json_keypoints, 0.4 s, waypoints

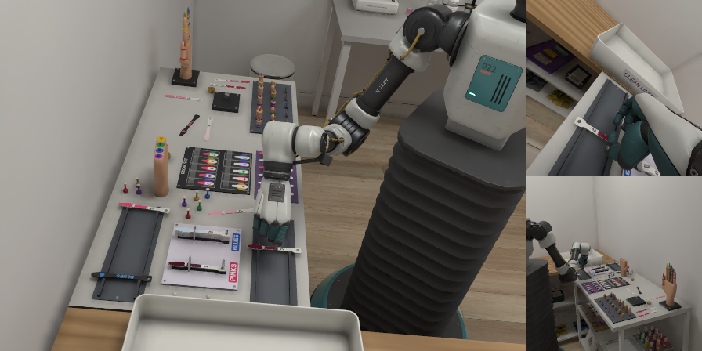R 472 -247 51, 1 0 -100, 82 57 0, 4, tips 18 33 106, 18 61 108, 6 43 74, -10 40 66, -21 39 59. Base. Camera 1171 121 854, -67 -40 -63, -59 80 11
{"arm": {"points": [471.4, -246.8, 171.5, 462.3, -254.1, 51.4, 482.0, -240.4, 51.5], "thumb": [17.7, 33.2, 106.4], "index": [18.0, 61.1, 107.9], "middle": [6.1, 43.2, 73.6], "ring": [-9.7, 40.0, 66.2], "little": [-21.1, 39.0, 59.4]}, "base": [0.0, 0.0, 0.000]}

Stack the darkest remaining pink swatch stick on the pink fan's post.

{"arm": {"points": [466.2, -244.6, 126.8, 457.0, -251.3, 6.7, 476.7, -237.4, 6.9], "thumb": [17.7, 32.9, 106.4], "index": [18.0, 60.8, 107.7], "middle": [5.8, 43.5, 73.4], "ring": [-9.7, 39.9, 66.2], "little": [-21.3, 39.5, 59.0]}}
